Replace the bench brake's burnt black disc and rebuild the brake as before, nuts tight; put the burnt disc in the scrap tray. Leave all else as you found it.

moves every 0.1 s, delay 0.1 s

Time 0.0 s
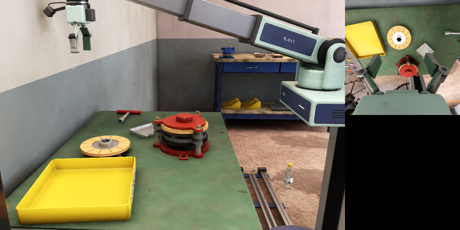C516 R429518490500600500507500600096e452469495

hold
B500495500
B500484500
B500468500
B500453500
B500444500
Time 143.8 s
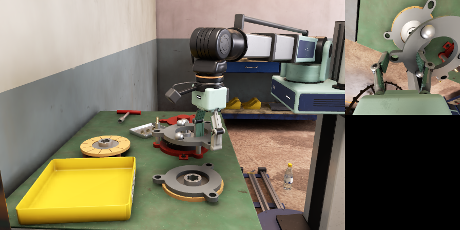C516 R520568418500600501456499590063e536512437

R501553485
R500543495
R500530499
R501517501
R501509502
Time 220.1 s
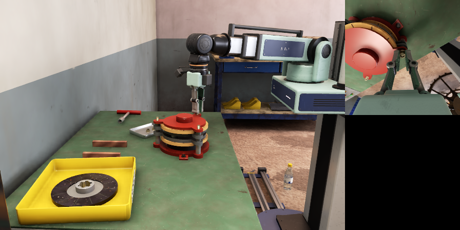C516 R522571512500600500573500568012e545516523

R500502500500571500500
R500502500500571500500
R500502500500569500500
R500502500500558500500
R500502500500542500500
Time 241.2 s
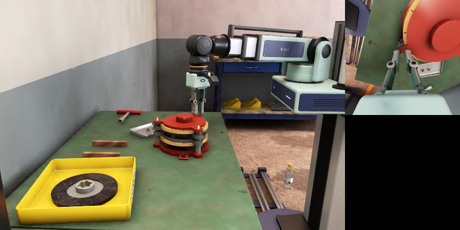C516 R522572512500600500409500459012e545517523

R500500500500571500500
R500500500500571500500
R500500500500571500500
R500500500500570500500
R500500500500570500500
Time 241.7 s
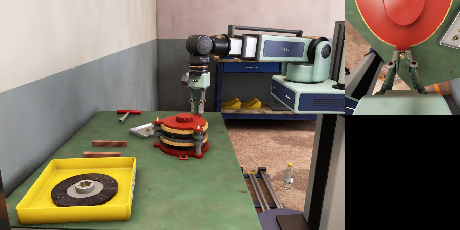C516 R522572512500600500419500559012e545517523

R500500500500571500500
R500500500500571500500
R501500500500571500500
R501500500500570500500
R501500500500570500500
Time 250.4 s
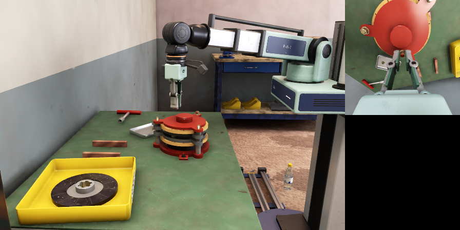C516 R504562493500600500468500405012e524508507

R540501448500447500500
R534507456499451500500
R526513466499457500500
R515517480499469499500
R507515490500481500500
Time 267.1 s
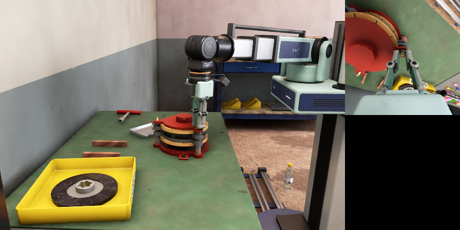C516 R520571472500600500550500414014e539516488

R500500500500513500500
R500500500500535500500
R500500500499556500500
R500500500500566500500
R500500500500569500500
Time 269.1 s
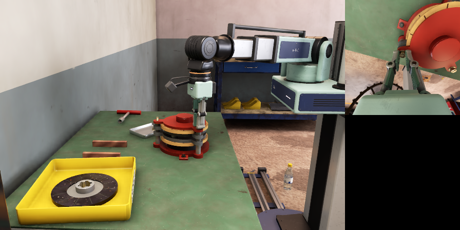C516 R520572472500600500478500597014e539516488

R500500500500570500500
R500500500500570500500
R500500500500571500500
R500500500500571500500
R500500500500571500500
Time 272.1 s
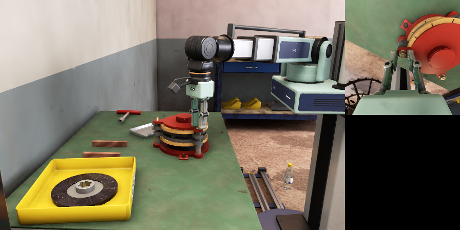C516 R520572472500600500437500577024e539516488

R500500500500430500500
R500500500500429501500
R500500500500429501500
R500500500500429501500
R500500500500430500500
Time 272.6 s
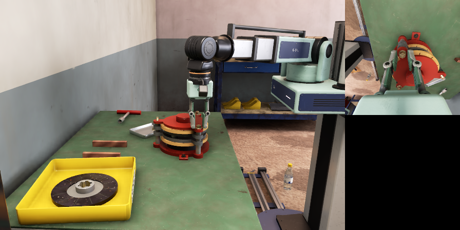C516 R520572472500600500401500484024e539516488

R500500500500430500500
R500500500500429500500
R500500500500429500500
R500500500500429500500
R500500500500430500500
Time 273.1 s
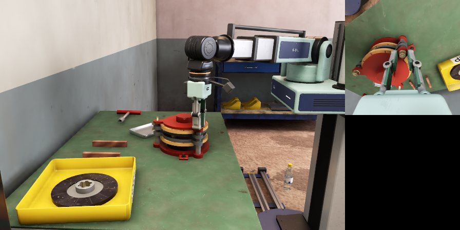C516 R520572472500600500464500407024e539516488

R500500500500437501500
R500500500500451501500
R501500500500468500500
R500500500500484500500
hold
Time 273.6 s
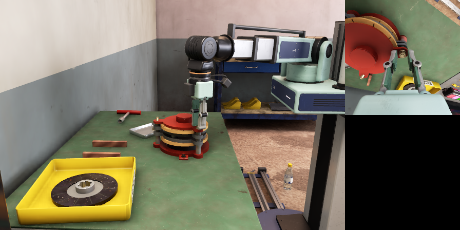C516 R520572472500600500545500411024e539516488

R500500500
hold
R500500500500500500500
R500500500500500500476
hold
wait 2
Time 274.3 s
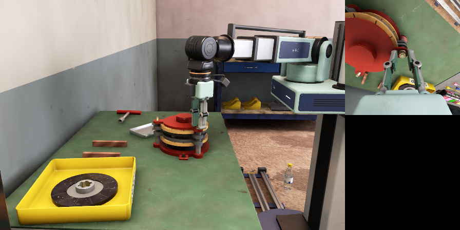C516 R520572472500600500550500413024e539516488

hold
hold
R500500500500512500500
R500500500500534500500
R500500500500555500500
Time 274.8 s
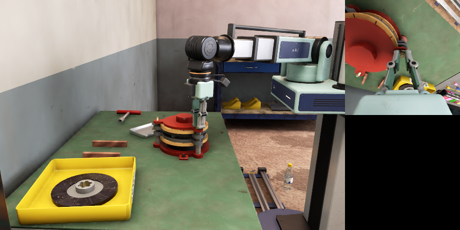C516 R520572472500600500544500410012e539516488

R500500500500567500500
R500500500500570500500
R500500500500570500500
R500500500500570500500
R500500500500571500500
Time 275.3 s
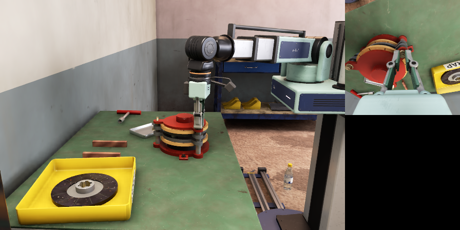C516 R520572472500600500451500413012e539516488

R500500500500571500500
R500500500500571500500
R500500500499570500500
R500500500499571500500
R500500500499571500500
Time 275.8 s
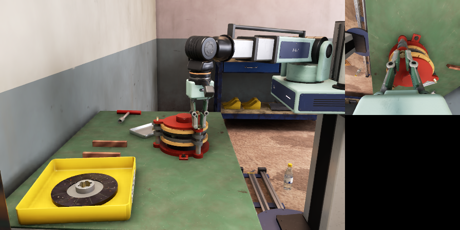C516 R520572472500600500401500488012e539516488

R500500500500571500500
R500500500500570500500
R500500500500570500500
R500500500500571500500
R500500500500571500500
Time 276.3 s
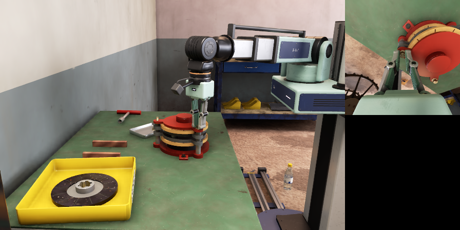C516 R520572472500600500440500580012e539516488

R500500500500571500500
R500500500500570500500
R500500500500570500500
R500500500500571500500
R500500500500567500500
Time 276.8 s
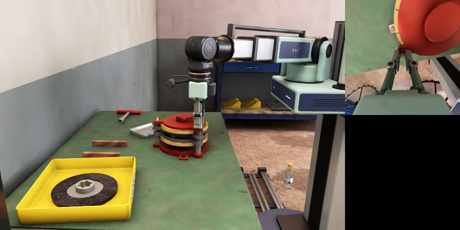C516 R520572472500600500538500592012e539516488

R500500500500561500500
R500500500500550500500
R500500500500539500500
R500500500500530500500
R500500500500525500500
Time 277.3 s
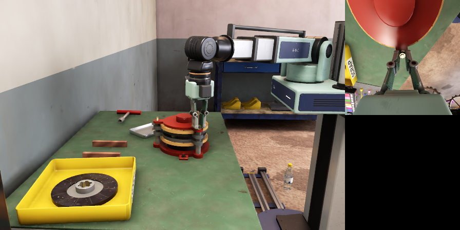C516 R520572472500600500595500532012e539516488

R500500500500520500500
hold
hold
R500500500500503500500
hold
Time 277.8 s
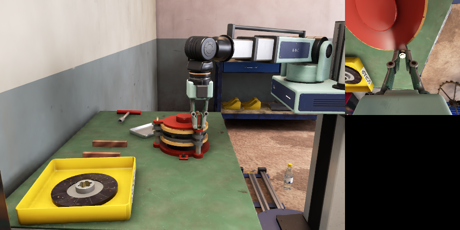C516 R520572472500600500600500509013e539516488

hold
hold
R500500500500501500511
hold
hold
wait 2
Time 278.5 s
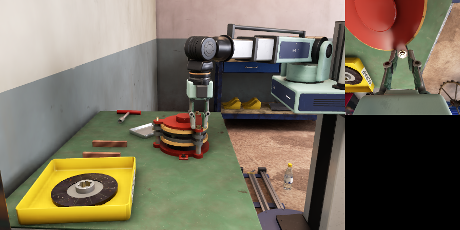C516 R520572472500600500600500507024e539516488

hold
R500491500
R499483502500498500500
R493476511500486500500
R485476524500473500500
R476483540500462500500
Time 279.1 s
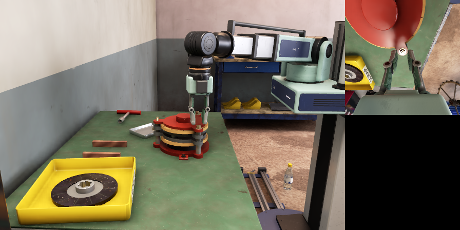C516 R519567473500600500599500511024e538513489

R469491551500458500500
R466498558500457500500
R464500559500456500500
R464500560500456500500
R464500559500456501500
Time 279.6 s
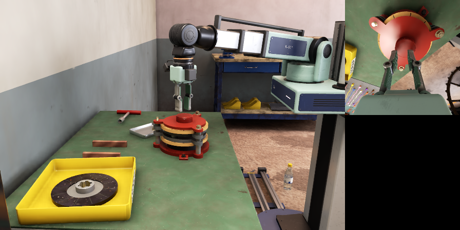C516 R505563496500600500572500570024e525509511

R464500559500456501500
R464501559501456501500
R464505559501454500500
R465511557501451500500
R470526550500446500500
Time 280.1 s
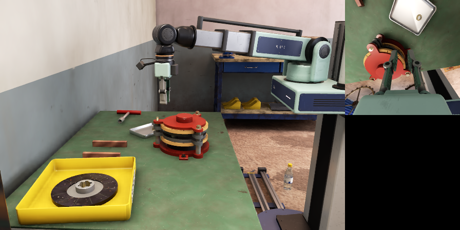C516 R491564519500600500521500598024e515509528

R476540540500444501500
R485553526500448501500
R492555514501455501500
R497547505501466501500
R499534501501476500500
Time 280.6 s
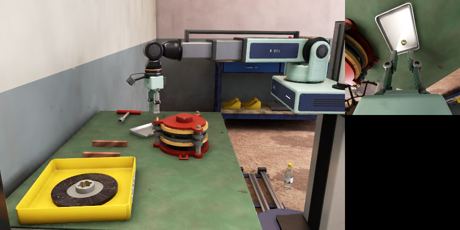C516 R482580535500600499448501585024e506523541

R500518500500487500500
R500508500500494500500
hold
hold
hold
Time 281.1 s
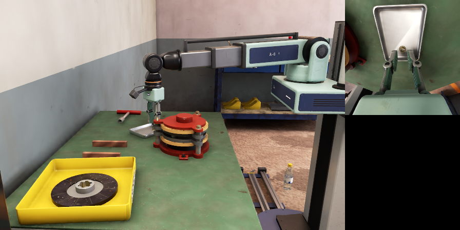C516 R481589535500600500430500572024e506531541

R500506500500501500500
R500512500
R500516500500501500500
R500514500
R500509500
hold
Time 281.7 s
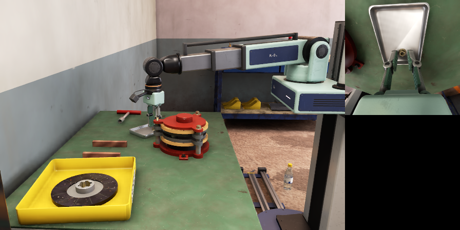C516 R481594535500600500431500572024e506535541

hold
R500500500500500500476
hold
hold
hold
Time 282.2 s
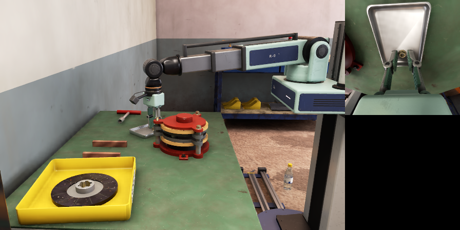C516 R481595535500600500431500572019e505536541

hold
hold
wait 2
R500493500
R500484500500497500500
R500469500500482500500
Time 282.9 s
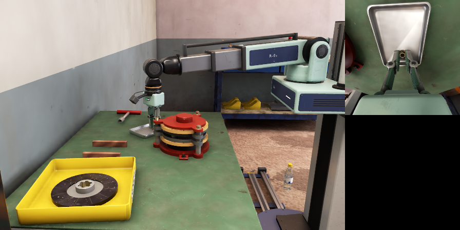C516 R481594535500600500431500572012e506535541

R500458499500464500500
R501449497500448500500
R501446494500439500500
R502450487500435500500
R502457479500434500500
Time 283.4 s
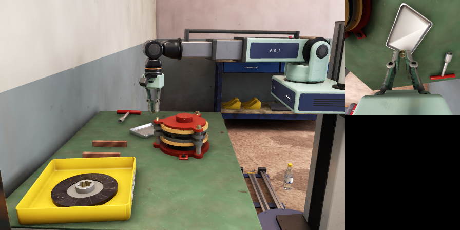C516 R481574534500600500402500519012e506520540

R504467469500433500500
R505476460500433500500
R506485451500433500500
R507492444500434500500
R508497439500433500500
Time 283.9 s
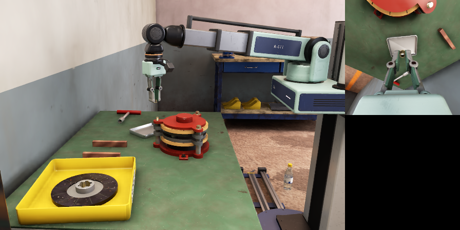C516 R483562519500600500430500429012e507508529

R508501439500434500500
R507507446499437500500
R505513458499444500500
R503516475499459500500
R501515488500475500500
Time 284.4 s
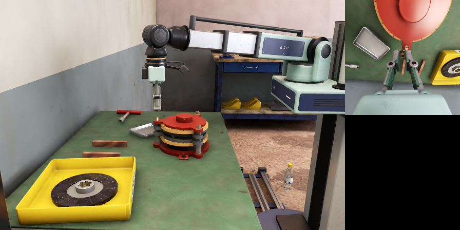C516 R486564496500600500514500401012e509509508

R501510497500488500500
hold
hold
R500500500
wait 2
R500502500
R500504500
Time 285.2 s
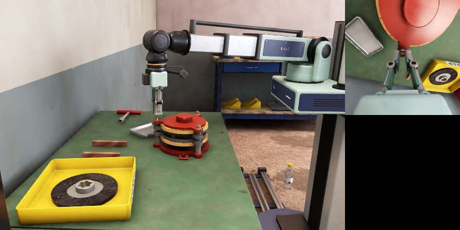C516 R487568494500600500530500405012e509513506

R500506500
R500507500
R500507500
R500507500
hold
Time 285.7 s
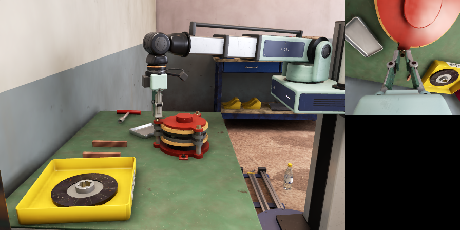C516 R487570494500600500530500405012e509515506

hold
R500502500500523500500
R500502500500546500500
R500502500500565500500
R500502500500570500500
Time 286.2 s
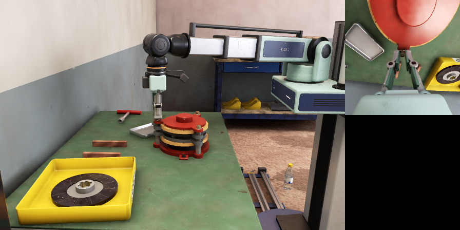C516 R486571494500600500499500400012e509515506

R501502500500571500500
R500502500500571500500
R500502499500571500500
R500502499500572500500
R500502499500572500500
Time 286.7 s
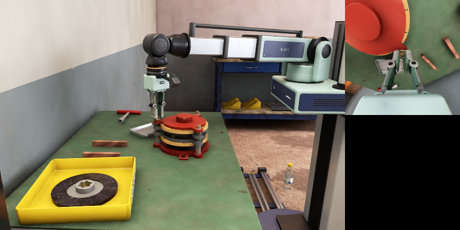C516 R486571495500600500419500441012e509515506

R500502499499572500500
R500502499499571500500
R500502499500571500500
R500502499500571500500
R500502499500571500500
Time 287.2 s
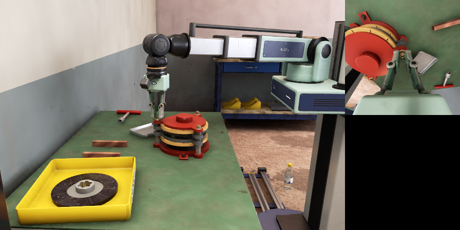C516 R487571495500600500408500540012e509515506

R500502499500571500500
R500502499500572500500
R500502499500572500500
R500502500500572500500
R500502500500571500500
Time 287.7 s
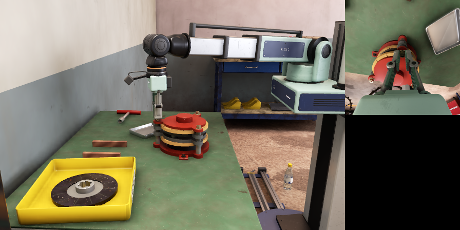C516 R487571494500600500499500600012e509515506

R500502500500571500500
R500502500500571500500
R500502500500571500500
R500502500500571500500
R500502500500572500500
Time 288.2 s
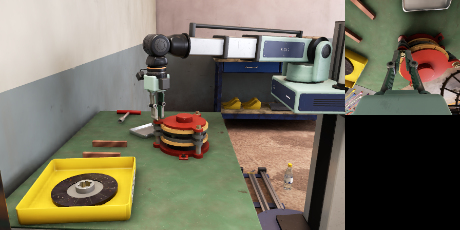C516 R487571494500600500580500560012e509515506

R500502500500572500500
R500502500500568500500
R500501500500551500500
R500501500500532500500
R500501500500517500500
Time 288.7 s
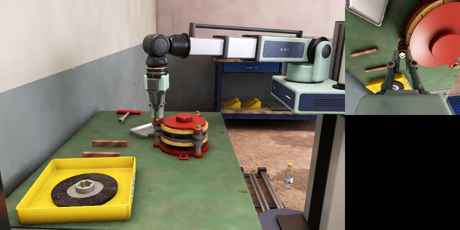C516 R487571494500600500594500467012e509515506

R500501500500511500500
R500501500500510500500
R500501500500509500500
hold
R500501500500503500511
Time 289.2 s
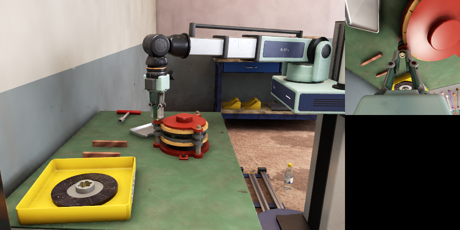C516 R486571494500600500585500447012e509515506

hold
hold
hold
R500500500500496500500
R500500500500477500500
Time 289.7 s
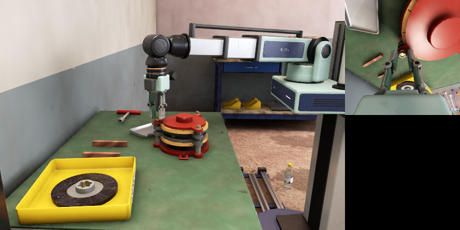C516 R486571494500600500584500446024e509516506

R500500500500455500500
R500500500500438500500
R500500500500431500500
R500500500500430500500
R500500500500429500500
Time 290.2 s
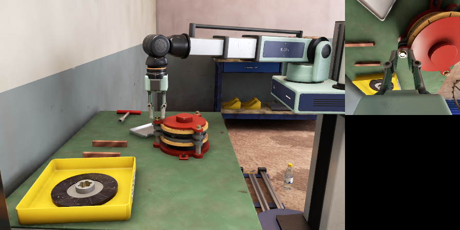C516 R486571494500600500600500505024e509516506

R500500500500429500500
R500500500500429500500
R500500500500430500500
R500500500500430500500
R500500500500430500500
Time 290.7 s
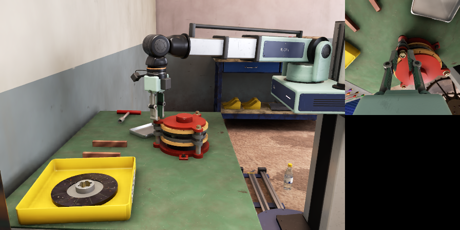C516 R486571494500600500546500589024e509516506

R500500500500429500500
R500500500500429500500
R500500500500429500500
R500500500500429500500
R500500500500430500500
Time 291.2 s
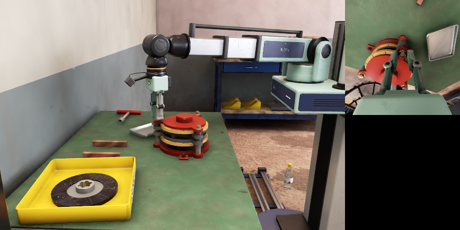C516 R486571494500600500446500584024e509516506

R500500500500430500500
R500500500500430500500
R500500500500429500500
R500500500500429500500
R500500500500429501500
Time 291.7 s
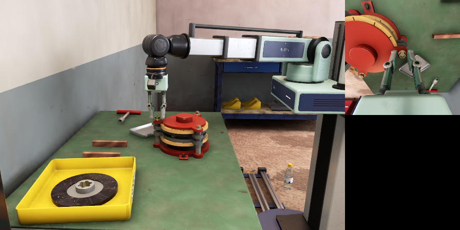C516 R486571494500600500400500497024e509516506

R500500500500429501500
R500500500500429500500
R500500500500430500500
R500500500500430500500
R501500500500432500500
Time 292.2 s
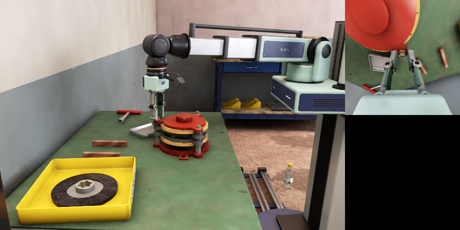C516 R486571494500600500462500407024e509516506

R501500500500443500500
R500500500500458500500
R500500500500477500500
R500500500500490500500
hold
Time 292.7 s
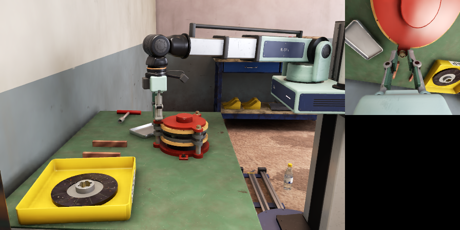C516 R487571494500600500527500404024e509516506

hold
hold
R500500500500500500500
R500500500500500500476
hold
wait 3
